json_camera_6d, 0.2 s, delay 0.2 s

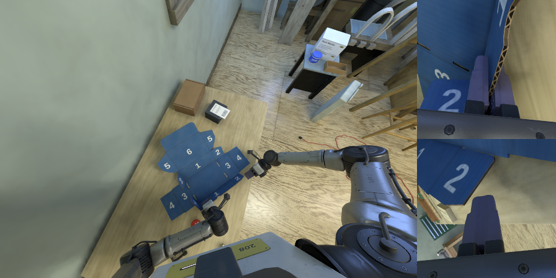R 229 212 806, -63 64 44, 53 -7 85, 0. L -7 344 755, -28 -6 96, 49 85 20, 3. Base. Camera 875, 0 -36 -93
{"right": {"position": [0.229, 0.212, 0.806], "rotation": [-0.570, -0.768, 0.293, 0.526, -0.067, 0.848], "gripper": 0.000}, "left": {"position": [-0.007, 0.344, 0.755], "rotation": [0.825, -0.526, 0.207, 0.492, 0.848, 0.196], "gripper": 0.003}, "base": [0.000, 0.000, 0.000]}

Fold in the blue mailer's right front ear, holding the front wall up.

{"right": {"position": [0.228, 0.212, 0.806], "rotation": [-0.570, -0.768, 0.293, 0.526, -0.067, 0.848], "gripper": 0.000}, "left": {"position": [-0.014, 0.334, 0.755], "rotation": [0.823, -0.528, 0.208, 0.549, 0.834, -0.053], "gripper": 0.000}, "base": [0.000, 0.000, 0.000]}
